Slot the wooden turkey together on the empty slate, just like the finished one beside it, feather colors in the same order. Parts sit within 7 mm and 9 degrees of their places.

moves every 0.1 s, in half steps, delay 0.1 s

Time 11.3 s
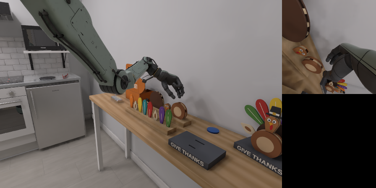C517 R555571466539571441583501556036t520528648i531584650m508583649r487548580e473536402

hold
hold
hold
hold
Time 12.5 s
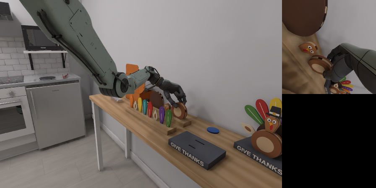C517 R558583464540571442582500557036t520528648i531584650m508583649r487548580e474537400

hold
Rt500501500i500499500m500499500
Rt500504500i500495500m500496500
hold
Rt500504500i500495500m500496500
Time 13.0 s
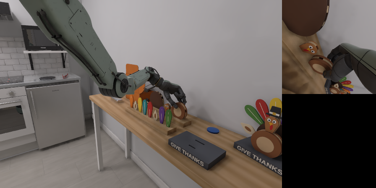C517 R557583464540571442582500557032t520531648i531581650m508581649r487548580e474537400

Rt500503500i500495500m500496500
Rt500503500i500495500m500496500
Rt500503500i500495500m500496500
Rt499499500i500500499m500496500
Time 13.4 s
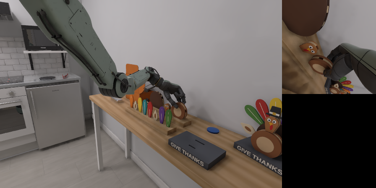C517 R557583464540571442582500557024t520533649i531576650m508577650r487548580e474538400

Rt500501500i500498500m501500500
Rt500506499i499497499m500499499r500500499
Rt501511498i499495499m500498499r500500496
Rt501511497i499495498m500496498
Rt501511497i499494498m500495498r500500496
Rr500500497
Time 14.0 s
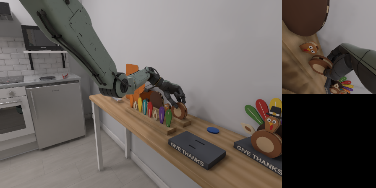C517 R557583464540571442582500557022t520535648i531575650m508576649r487548576e474538400

Rr500500497
Rt501510498r500500497
Rr500501497
R500496500
R500484500r500501497
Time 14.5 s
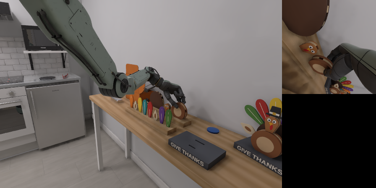C517 R557583464540571442582500557022t520534649i530575650m508575649r487549571e474538400

R500470498
R500460498
R501454492r499501498
R499450472
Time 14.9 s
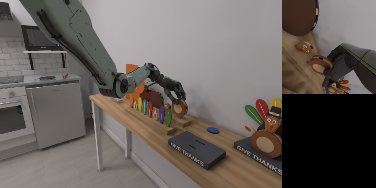C517 R558575463540571443582500557022t520534649i530575650m508575649r487550569e474538399

R498452446
R498460422
R496470404
R495484396498500498500
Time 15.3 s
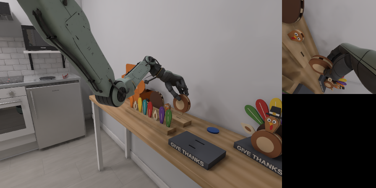C517 R557566447540572443582499557022t520534649i530575650m508575649r486551567e471546388

R495492394
R495496394
R495496394
R495498394500500498500
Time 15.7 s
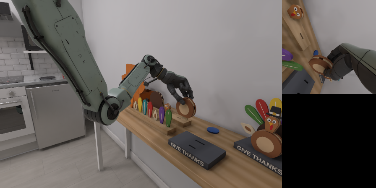C517 R556565427541571443581499558022t520534649i530575650m508575649r486551567e467553375

R495500394
R493508396
R493518400
R495534414
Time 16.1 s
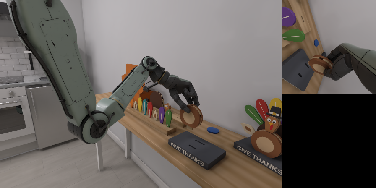C517 R555567401542571444581498558022t520534649i530575650m508575649r486551567e458561354

R497544434
R498542462
R498534484
R500520498
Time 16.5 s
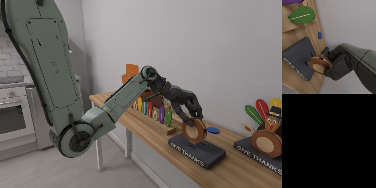C517 R554575391542571444581498558022t520534649i530575650m508575649r486551567e452562347

hold
hold
hold
R498506498
R498514500
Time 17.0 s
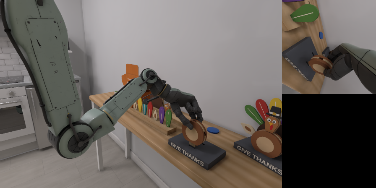C517 R555576391542571443581498558022t520534649i530575650m508575649r486551567e451562346

R500516500500500502500
R502518502
R504522502
R502522500498500502500
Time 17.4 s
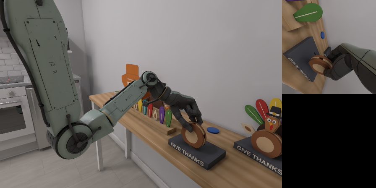C517 R554580391541571443582499558022t520534649i530575650m508575649r486551567e451562345

R500514500
hold
hold
Rt501508498i500496499m499497499r500501500
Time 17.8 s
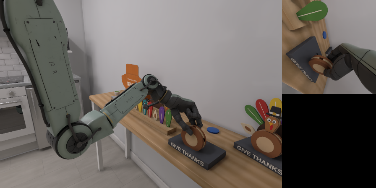C517 R555583392541571443582500558023t519534649i531576650m508576650r486551567e451562345

Rt500503500i500499500m500499500
Rt500499500i500501500m500501500r500499500
Rr500499500
R502502498t500499500i500501500m500501500
Rt500499500i500501500m500501500
Rt500497500i500503500m500503500
Rt500494500i500506500m500506500r500499504
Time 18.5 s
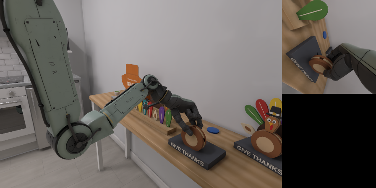C517 R555583391541571443582500558026t519532649i531577650m508577650r486550567e451562345

Rt500496500i500506500r500499506
Rt500498500m500504500r501499506
Rr501499507
Rt500501500r500499506
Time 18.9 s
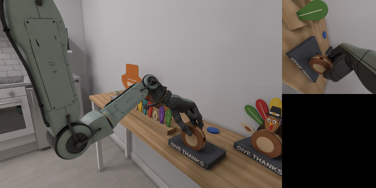C517 R555583391541571443582500558036t519528649i531583650m508583649r487549574e451562345

R498496500r500500505
R496482504
R497466508r500500501
R495454511
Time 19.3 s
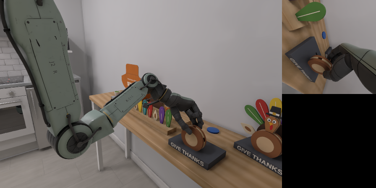C517 R554579392541571443582500558036t519529649i531583650m508584649r487549579e451562346

R492446515502500502500
R489438533507500505500
R490436553513500509500t500503500i500498500m500499500
R489446566522500516500t500505500i500495500m500496500
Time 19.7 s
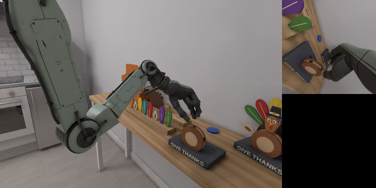C517 R552568398539574446581500558036t519529649i531583650m508584649r487548579e455562350

R489456570526500519500
R490464572528500521500i500499500m500499500
R490468574530502521500t501506498i500498499m500498499r500500499
R488474574530502521500t500501500i500499500m500501500r500500501
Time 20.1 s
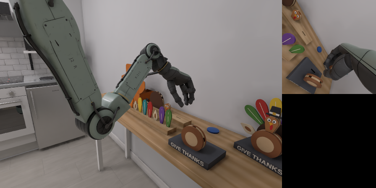C517 R549560414527588462581500558027t519534649i531579650m508580649r487548579e464558362

R488478576530500521500t500499500i500499500m500498500
R490482575530500521500m500499501r500500501
R490484575530500521500
R490488575530500521500
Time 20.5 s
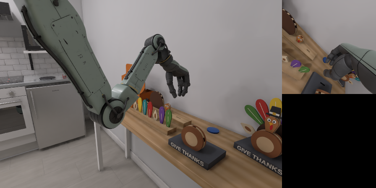C517 R546555432512598483582500558026t520534649i531578650m508579650r487548580e472554370

R490490575530500521500
R490492577530500521500
R490496577532500521500
R490500577532500519500
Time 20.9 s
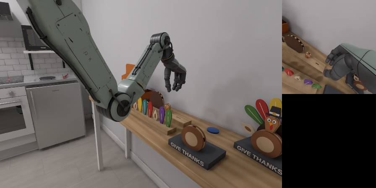C517 R542553452494600508582500558026t519534649i531578650m508579650r487548580e478550376

R488502576530502519500
R488504578530502521500
R488508578532500521500
R488514578532500519500
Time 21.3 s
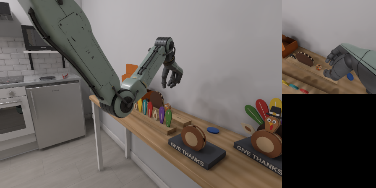C517 R539554470479593529582501558026t519534649i531578650m508579650r487548580e480548379

R488518576532502519500
R488522576532502521500
R488526576530502519500
R488536572528502517500
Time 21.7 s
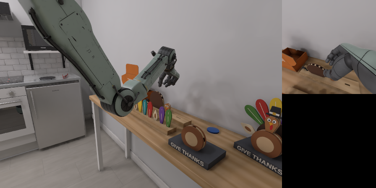C517 R536557486467582546582501557026t519534649i531578650m508579650r487548580e480547380

R487544566526502515500
R487544550517502508500
R491538531
R495524513502500500500
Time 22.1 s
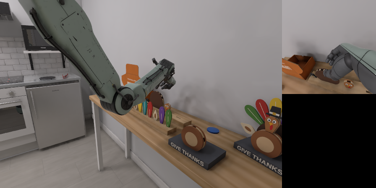C517 R532564499460571558582500557026t519534649i531578650m508579650r487548580e480547381

hold
hold
hold
R498512504500502500500
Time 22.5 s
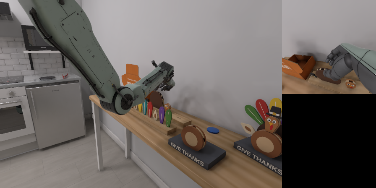C517 R532566500460571558582500557026t519534649i531578650m508579650r487548580e479547382

R495526507
R491536511
R489540513
R491536513502500500500
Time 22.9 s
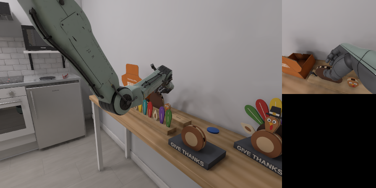C517 R531572502460571558582500557026t519534649i531578650m508579650r487548580e478547382

R495528509
R496514504
R498504502
hold
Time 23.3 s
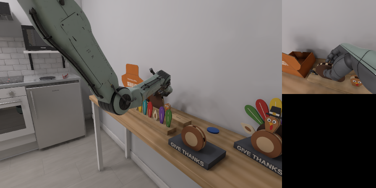C517 R529577504460570559582500557026t519534649i531578650m508579650r487548580e478547382

Rt500501500i500499500m500498500
Rt500505500i500495500m500495500
Rm500495500
Rt500504500i500495500m500495500
Rt500504500i500495500m500495500
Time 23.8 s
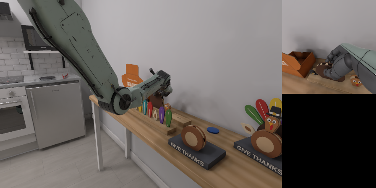C517 R530577504460570559582500557019t520537649i531575650m508575650r487548580e477547382

Rt500504500i500495500m500495500
Rt500499500i500495500m500494500
Rt500503499i500499499m500498499r500500499
Rt501508498i499498499m500498498r500500497
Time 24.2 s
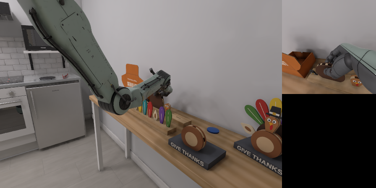C517 R530577504460570559582500557014t519537649i531570650m508570651r487548580e478547382

Rt501513496m500498497r500500496
Rt501511497i499497499
Rt501510497i499495498m499494498r500500496
Ri499494498
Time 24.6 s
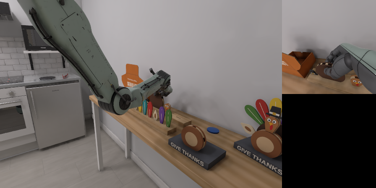C517 R530577504460570559582500557012t520540648i531571650m509571650r487548576e477547382

Rr500500497
Rr500501497
R500496500
R500484500r500501497
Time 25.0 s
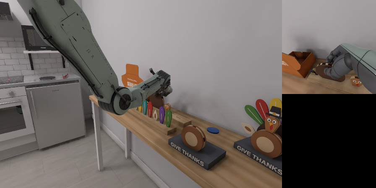C517 R529577504460570559582500557012t520540648i530570650m508571650r487549572e477547382

R500470498
R500460498r500501497
R499456494
R497452476
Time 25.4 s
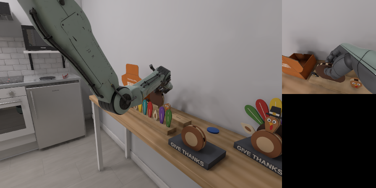C517 R529571504460570559582500557012t520540648i530570650m508570650r486550569e478547382

R497450454r500502499
R503452431
R509458415
R518470404
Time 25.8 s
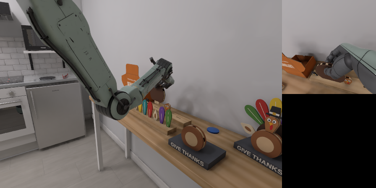C517 R530559489461570559583499556012t520540648i530570650m508570650r486552567e476551375

R526482401
R530492402
R534496402500498500500
R538500403
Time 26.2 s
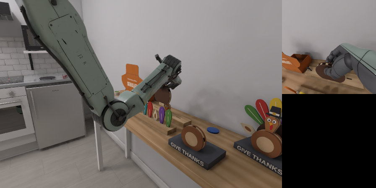C517 R536557471460570559583499556012t520540648i530570650m508570650r486552567e475554367

R540502403
R540502405
R540502405500498500500
R542502403
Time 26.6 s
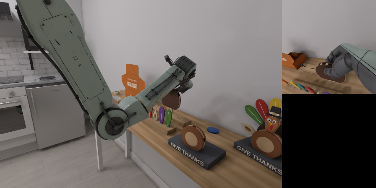C517 R544557450460570559582499557012t520540648i530570650m508570650r486552567e476556358

R544502403
R542502405
R542504405
R540508405
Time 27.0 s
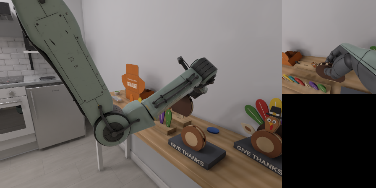C517 R554557429460570559582498557012t520540648i530570650m508570650r486552567e479556351

R540512405
R538518407500498498500
R535528412
R528536425
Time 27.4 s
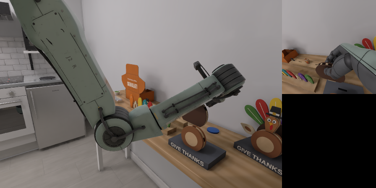C517 R564562406460570559582498558012t520540648i530570650m508570650r486552567e483555343

R520540442
R511538467
R505532487
R502518498
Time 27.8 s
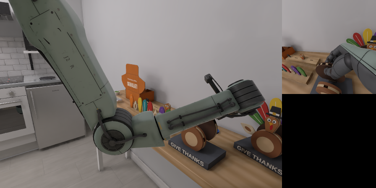C517 R567569397460570559582498558012t520540648i530570650m508570650r486552567e484555340

hold
hold
hold
R500502502t500510498
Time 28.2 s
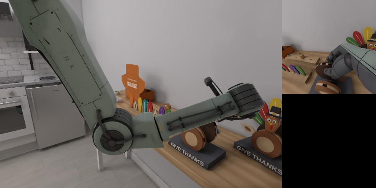C517 R567571397460570559582498558012t520540648i530570650m508570650r486552567e484555340

R502508504498500500500
R502514502
R500518500500500498500
R498524500
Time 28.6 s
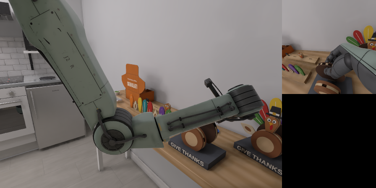C517 R567573397461571558582498558012t520540649i530570650m508570650r486552567e483555341

R498530500
R498522500
R498512500
hold
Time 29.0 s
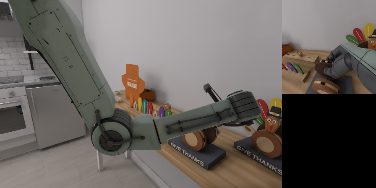C517 R567576397461571558582497558012t520540649i530570650m508570650r486552567e483555341

hold
R498502502
R498496502
R500490500
R500488498
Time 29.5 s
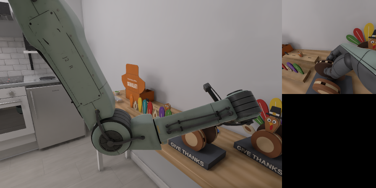C517 R567575397461571558582498558012t519539649i530570650m508570650r486552567e483555341

R500490498
hold
hold
hold
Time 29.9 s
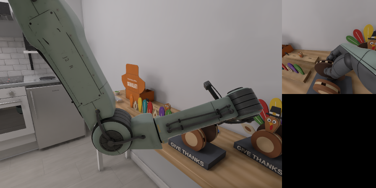C517 R567574397461571558582498558012t519539649i530570650m508570650r486552567e483555341

R498500502498500498500
R494502503496500496500
R494506501496500496500
R498512500
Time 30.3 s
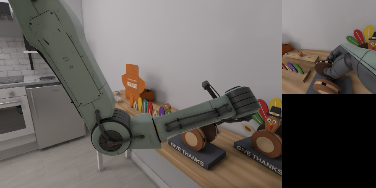C517 R567575397462573556582497558012t519539649i530570650m508570650r486552567e482556341

R502516502500500502500
R502518502498500502500
R502520502498500502500
R502522502498500502500
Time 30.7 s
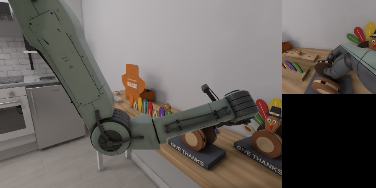C517 R567578398461573556582499558012t519539649i530570650m508570650r486552567e482556341

hold
R500502500
hold
Rt499511497i500496499m500495498
Rt499508497i500497499m500496498
Rt500503499i500499499m500499499
